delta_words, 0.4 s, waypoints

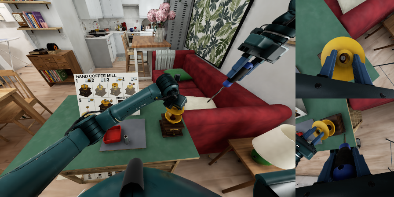R 326 171 335, -29 96 3, 96 29 5, 33. L 142 354 363, 38 84 39, 73 -1 -68, 32. Base. Head -6 40. Camera 1408, 0 64 77, 100 0 0

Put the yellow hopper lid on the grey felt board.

R up 1 close 33 L left 56 up 13 ccw 3 close 32 B500500500 E499500
